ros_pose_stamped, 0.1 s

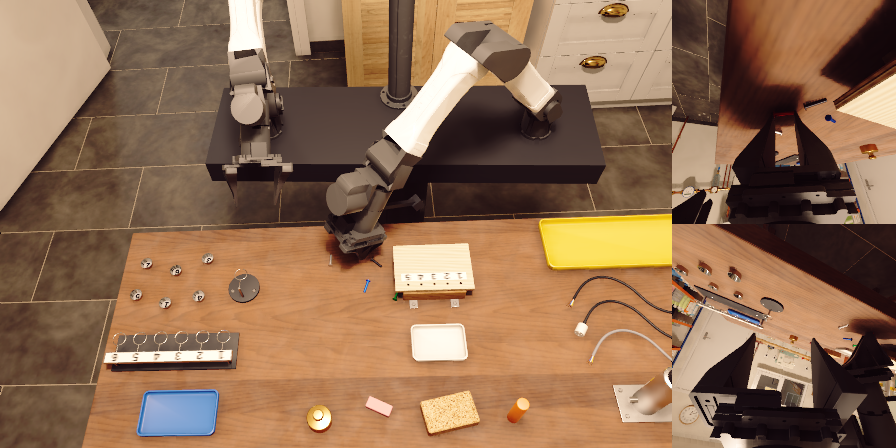R 296 -289 104, 78 3 -63, -24 94 -25, 75. L 356 -78 14, 29 -37 -88, 80 59 1, 26. Camera 937 -18 1008, -54 -10 -83, -6 100 -7
right_pose: {position: {x: 0.2962, y: -0.2887, z: 0.1044}, orientation: {x: -0.165, y: 0.887, z: -0.061, w: 0.427}}
right_gripper: {position: 0.0750}
left_pose: {position: {x: 0.3562, y: -0.0781, z: 0.0137}, orientation: {x: 0.438, y: 0.866, z: -0.105, w: 0.219}}
left_gripper: {position: 0.0260}

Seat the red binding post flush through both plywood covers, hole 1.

right_pose: {position: {x: 0.2962, y: -0.2888, z: 0.1044}, orientation: {x: -0.165, y: 0.887, z: -0.061, w: 0.427}}
left_pose: {position: {x: 0.3594, y: -0.0757, z: 0.0142}, orientation: {x: 0.436, y: 0.866, z: -0.098, w: 0.223}}
left_gripper: {position: 0.0416}
